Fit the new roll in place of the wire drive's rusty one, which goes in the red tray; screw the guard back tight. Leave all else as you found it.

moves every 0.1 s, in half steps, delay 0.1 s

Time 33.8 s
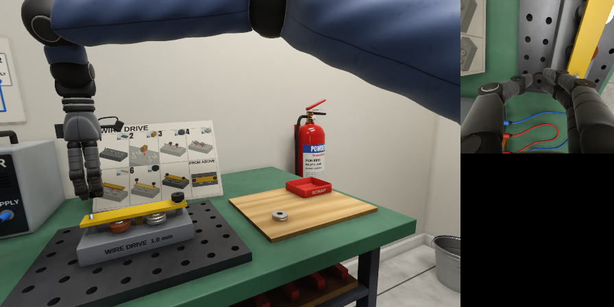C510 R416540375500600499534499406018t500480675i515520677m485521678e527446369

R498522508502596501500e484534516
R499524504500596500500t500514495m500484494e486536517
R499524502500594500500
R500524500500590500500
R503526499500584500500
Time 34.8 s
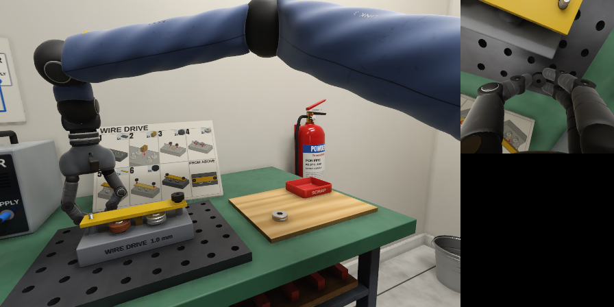C510 R415559377500600500420500440018t500479676i515519677m485520677e524454373

R503506497t500501500i500499500m500499500
Rt500498500i500502500m500501500
R503496499t500498500i500503500m500503500
Rt500497500i500504500m500504500
Rt500492500i500508500m500508500
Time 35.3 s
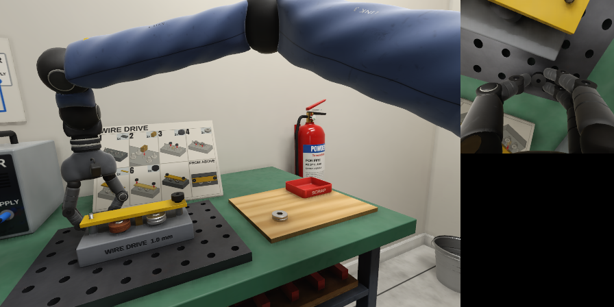C510 R415561377500600500420500440024t500476676i515522677m485523678e524452372

Rt500492500i500508500m500508500
Rm500505500
hold
hold
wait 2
R501474498t500502500m500499500
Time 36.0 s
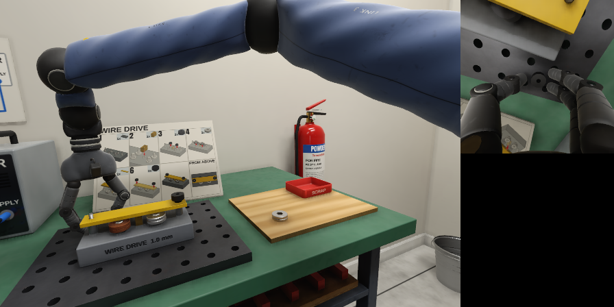C510 R415561377500600500420500440040t500468676i515530678m485530678e524452372

R501446496500504500500t500506499i500497500m500496500
R503416497500518500500t500502500i500499500m500499500e500452466
R511398497500534500500t500506498i500495499m500495499e505446464
R538396491500550500500t500498501i500500501m500501501
R573416488500562500500
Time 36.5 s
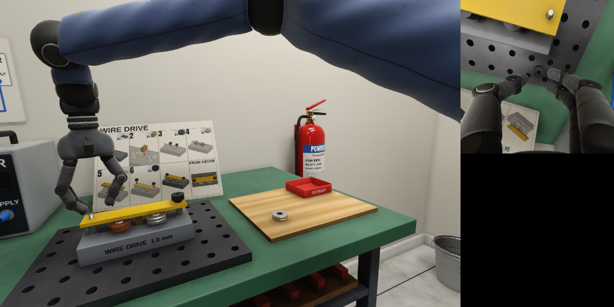C510 R416546377500600500413500451034t500472676i515528677m485528678e527443367

R605450485501566498500t500496501i500502501m500502501
R623482483499568497500m500501500
R624498481499566497500
R620500480499564497500e600514541
R614498480499560497500e597500525
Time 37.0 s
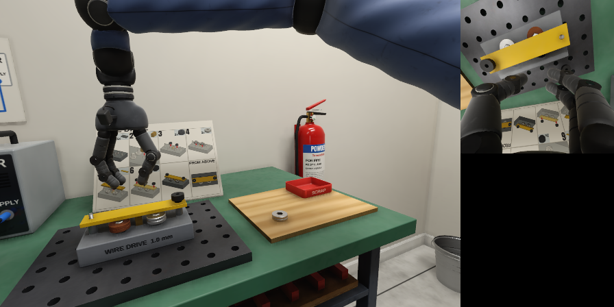C510 R442534374499600500400499509037t500470677i515529678m485529678e553443379

R607498480499556497500e591498517
R585502485499546497500e569496507
R556506489499532497500e542490499
R530506493499518496500e518492495
Re503498497
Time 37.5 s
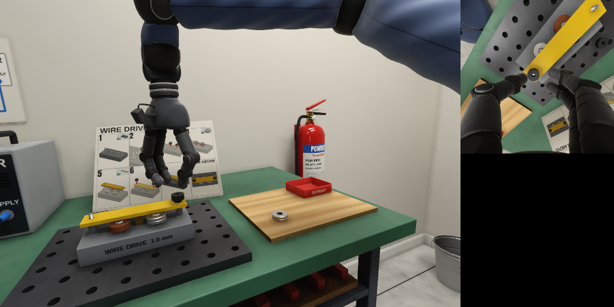C510 R466535370499600500415499552037t500469676i515529678m485529678e575442383

hold
hold
R506502496500520500500e503484490
R506510496500538500500e505466478
R504518493500542500500e502464473
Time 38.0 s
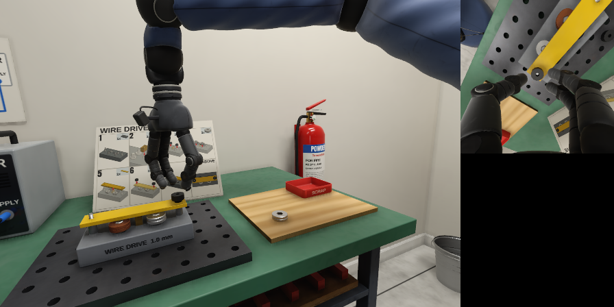C510 R468536370500600500420500560037t500469676i515529678m485529678e576440381

R502526494499536502500e500472479
R503526497499522502500e500492494
R503522499t500504500i500495500m500495500
R503512499t500512500i500488500m500488500
Rm500488500
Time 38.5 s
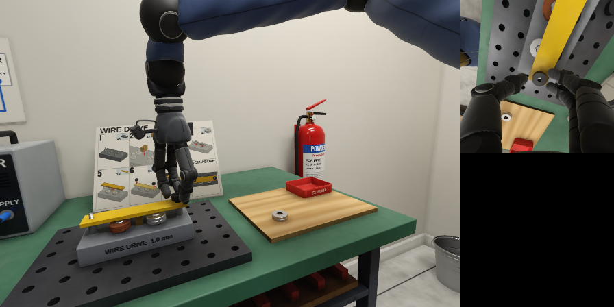C510 R468543369500600500438500578036t500470676i515528678m485528678e576433377

Rt500504499i500497499m500496499
Rt500501498i500499498m500496497
Ri500498498
Rt500506498i500493498m500492498
Rt500507499i500492499
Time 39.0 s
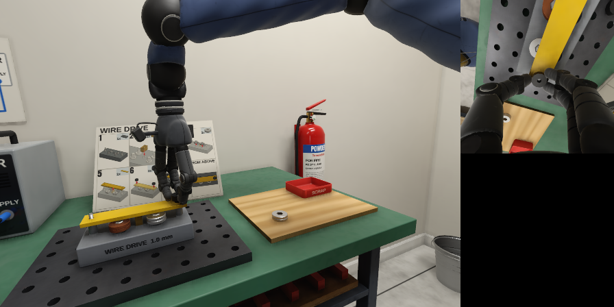C510 R468543369500600500438500578022t500478675i515523678m485522677e577434377

Ri500492498m500492498
Rt500507498i500492498m500492498
Rt500508497i500491497m500491497
R503498497500494500500i500490497
R503498497500460500500t500509497m500490497
R504496499500422500500t500510497i500489497
R504496499500404500500
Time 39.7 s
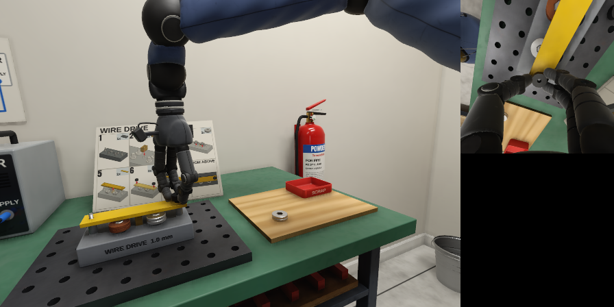C510 R468543369500600500429500570019t500480676i515521678m485521678e577433377

R503496499502400501500t500511496i500488496m500489497
R502496501502402501500t500512495m500488496e494476479
R502496501500400500500i500487495m500487496
R502498501500402500500t500513494
R502498501500402500500t500514494i500486495m500487495
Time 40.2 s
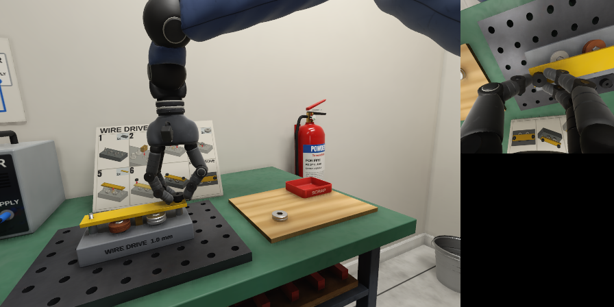C510 R468543370500600500401500487019t500480676i515521678m485521678e576427371

R502496501500402500500t500515494m500486495e491476476
R500496500502402501500
R500496500501404503500t500516494i500485495m500485495
R500498500500404500500t500517493
R498496499500400500500t500518492i500484494m500484494e483474469
